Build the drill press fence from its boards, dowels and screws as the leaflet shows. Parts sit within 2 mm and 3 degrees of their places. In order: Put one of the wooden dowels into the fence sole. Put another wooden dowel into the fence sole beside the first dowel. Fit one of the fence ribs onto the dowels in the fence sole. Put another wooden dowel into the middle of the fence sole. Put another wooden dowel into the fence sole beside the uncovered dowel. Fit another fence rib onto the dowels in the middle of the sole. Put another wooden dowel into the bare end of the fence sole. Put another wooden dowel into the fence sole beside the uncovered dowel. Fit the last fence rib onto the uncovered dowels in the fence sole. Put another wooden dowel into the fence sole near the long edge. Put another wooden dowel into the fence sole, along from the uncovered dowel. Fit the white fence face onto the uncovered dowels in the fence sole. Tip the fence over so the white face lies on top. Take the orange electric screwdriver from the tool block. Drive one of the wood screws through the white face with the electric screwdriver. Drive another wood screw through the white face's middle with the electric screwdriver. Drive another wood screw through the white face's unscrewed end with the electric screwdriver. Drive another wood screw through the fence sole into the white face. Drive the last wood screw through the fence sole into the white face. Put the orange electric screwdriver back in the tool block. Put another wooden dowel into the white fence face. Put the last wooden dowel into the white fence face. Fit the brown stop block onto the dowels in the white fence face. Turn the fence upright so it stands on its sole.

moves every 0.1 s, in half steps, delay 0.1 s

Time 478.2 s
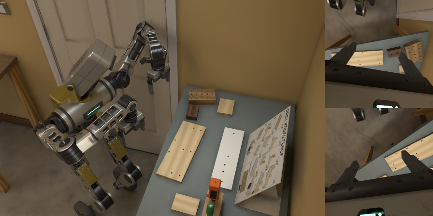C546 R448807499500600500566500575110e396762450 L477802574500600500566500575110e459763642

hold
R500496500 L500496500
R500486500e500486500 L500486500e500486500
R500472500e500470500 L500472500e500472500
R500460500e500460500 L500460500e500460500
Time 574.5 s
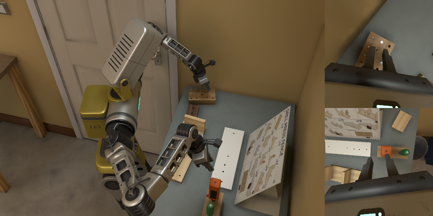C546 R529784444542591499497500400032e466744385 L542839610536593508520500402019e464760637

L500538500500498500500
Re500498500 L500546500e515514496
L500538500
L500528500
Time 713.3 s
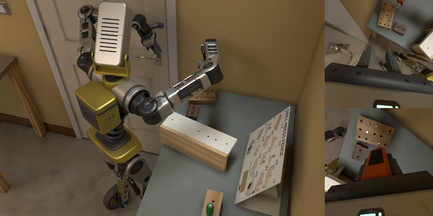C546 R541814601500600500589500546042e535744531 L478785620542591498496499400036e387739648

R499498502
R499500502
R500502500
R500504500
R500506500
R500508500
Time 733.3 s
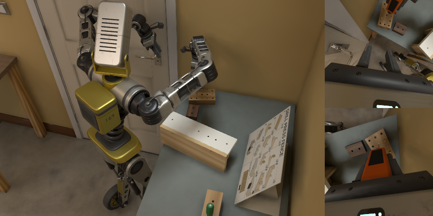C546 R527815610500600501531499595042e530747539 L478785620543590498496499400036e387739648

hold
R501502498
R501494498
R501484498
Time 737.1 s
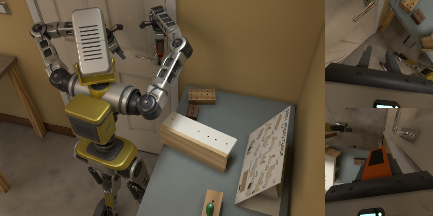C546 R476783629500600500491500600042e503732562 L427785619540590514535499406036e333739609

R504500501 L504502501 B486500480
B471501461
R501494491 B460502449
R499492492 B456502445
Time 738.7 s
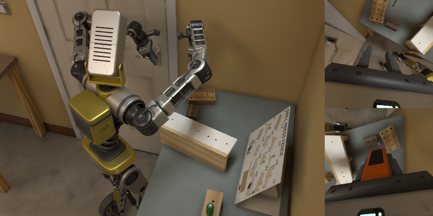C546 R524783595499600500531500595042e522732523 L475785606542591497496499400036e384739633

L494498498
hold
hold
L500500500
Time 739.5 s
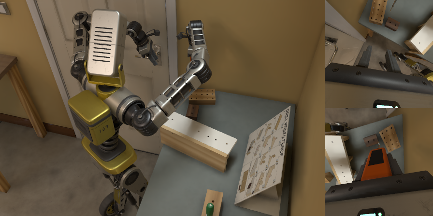C546 R522783595500600500531500595042e521732523 L473785605542591498496499400036e383739633

R519488452499502492500
R531482424498504489500
R538478404496506488500
R541478397495506489500
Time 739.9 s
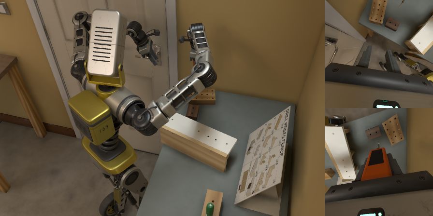C546 R527781583506600499532499595042e525729514 L473785605542590497496499400036e383739633

R539478395495504489500
R539478395496504492500e518484405
R539476395495506494500
R537476394
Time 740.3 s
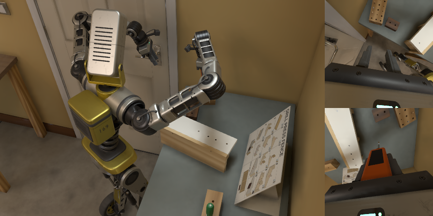C546 R536776558513599496536499593042e532725488 L473785605543590497496499400036e383739633

R537478394496504499500
R537478394496502502500
R539478395498500503500
R538480397499500504500e493524409
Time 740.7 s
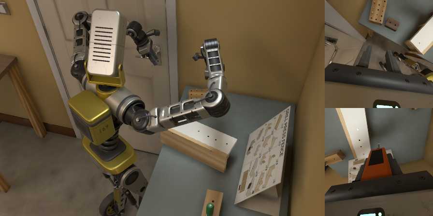C546 R544772535513599494538501593042e533730468 L473785605542590497496499400036e383739633

R536484396500500507500e487528413
R534488395501498508500e485538416
R535494398503494509500e483544420
R531512407505492511500
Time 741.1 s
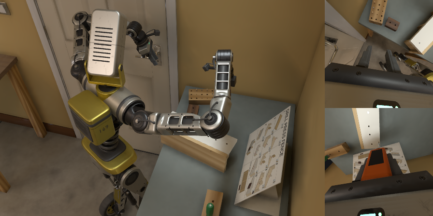C546 R552770513507600496536501593042e530737449 L473785605542590497496499400036e383739633

R527532423505492511500
R515548454503492509500
R504548483503494507500
R500530500502496504500
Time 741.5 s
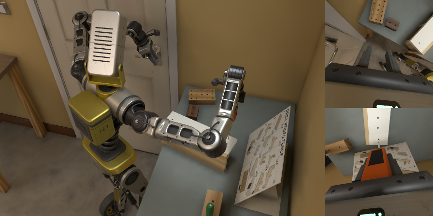C546 R555778503501600499531500595042e528745441 L473785605542591498496499400036e383739633

hold
R499498502
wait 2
R500498500
R500504500
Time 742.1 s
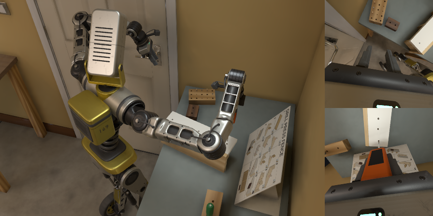C546 R555780503499600500530500595042e527747440 L473785605542591498496499400036e383739633

R498516499500502500500
R498520499
R500514500
R500510500
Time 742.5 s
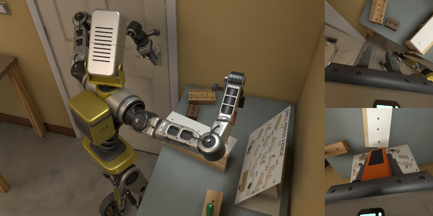C546 R555784503499600500531500595042e527748439 L473785605542591498496499400036e383739633

R499508502
R500510500
R500512500
R498514499
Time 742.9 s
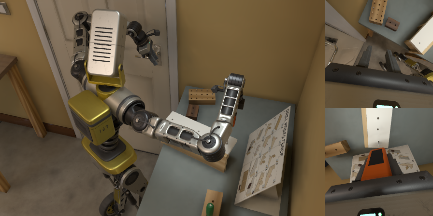C546 R555786503500600500531500595042e527749439 L473785605542591498496499400036e383739633

R500514500
R500514500
R500514500
R500514500
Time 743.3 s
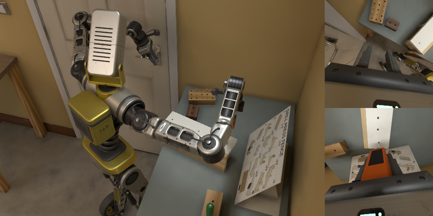C546 R555790503500600501531500595042e527751438 L473785605542591498496499400036e383739633

R498518499
R498524499
R501530498
R502534497
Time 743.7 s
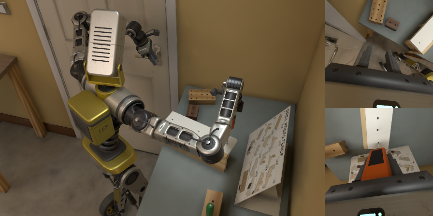C546 R555790503501600501530499595042e527751438 L473785605543590498496499400036e383739633

R502534497
hold
hold
R504534498
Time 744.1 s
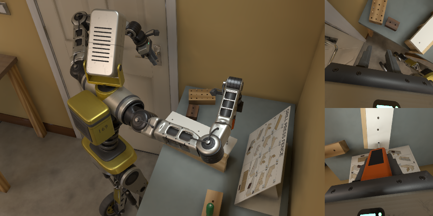C546 R555790503501600500530500595042e527751439 L473785605543590498496499400036e383739633

hold
R503534500
hold
hold
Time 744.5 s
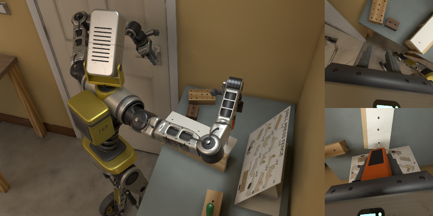C546 R555790503500600500530500595042e527751439 L473785605543590498496499400036e383739633

hold
R503532500
R503532500
hold
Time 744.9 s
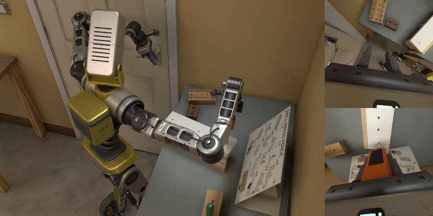C546 R555791503500600499530501595042e527751439 L473785605543590498496499400036e383739633

R503532500
hold
hold
hold
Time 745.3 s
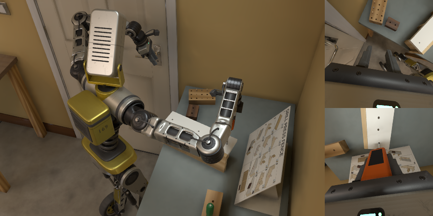C546 R555791503500600499530501595042e527751439 L473785605543590498496499400036e383739633

R503530500
R503530500
R503530500
R503530500
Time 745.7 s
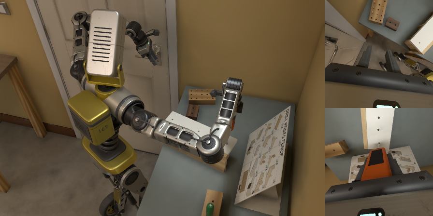C546 R555792503500600499530501596042e527751439 L473785605543590498496499400036e383739633

hold
R503530500
hold
hold
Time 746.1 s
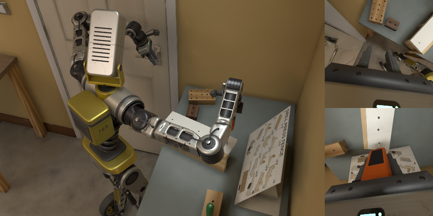C546 R555792503500600499530501596042e527751439 L473785605543590498496499400036e383739633

R503530500
hold
hold
hold
